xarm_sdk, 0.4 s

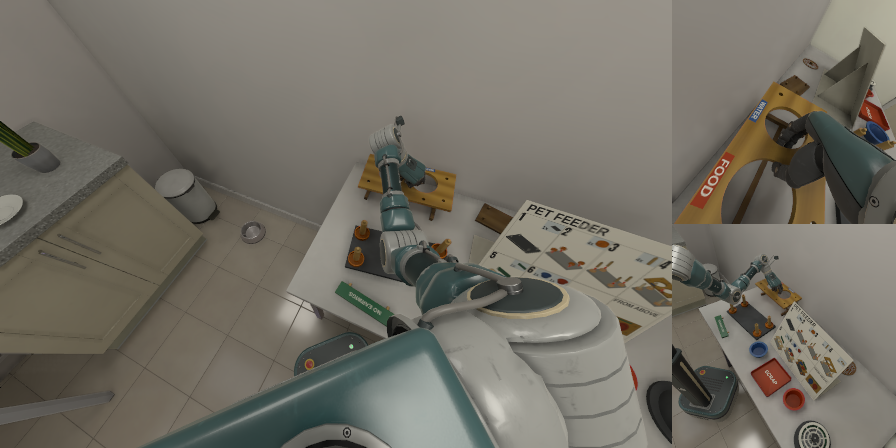R 537 -459 107, 18 -16 -97, -65 -76 0, 21, tips 15 28 124, 23 62 125, 6 65 125, -10 43 56, -22 42 51. Base. Camera 118 -28 725, 47 -17 -87, -35 -94 0
arm.set_servo_cartesian([536.8, -458.6, 106.5, -179.9, -13.9, -40.8])
arm.set_gripper_position(188)
arm.move_thumb(14.6, 27.6, 124.1)
arm.move_index(23.3, 62.5, 124.7)
arm.move_middle(6.4, 65.3, 124.8)
arm.move_ring(-10.1, 42.6, 55.7)
arm.move_little(-22.0, 41.9, 51.0)
base.move(0.0, 0.0, 0.0)

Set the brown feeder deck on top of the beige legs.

arm.set_servo_cartesian([506.4, -435.0, 128.8, -180.2, -14.2, -25.6])
arm.set_gripper_position(60)
arm.move_thumb(16.7, 51.5, 116.0)
arm.move_index(22.1, 52.3, 121.1)
arm.move_middle(5.7, 54.0, 120.0)
arm.move_ring(-10.2, 42.9, 55.3)
arm.move_little(-21.6, 42.1, 51.2)
base.move(-0.1, 0.0, 0.0)
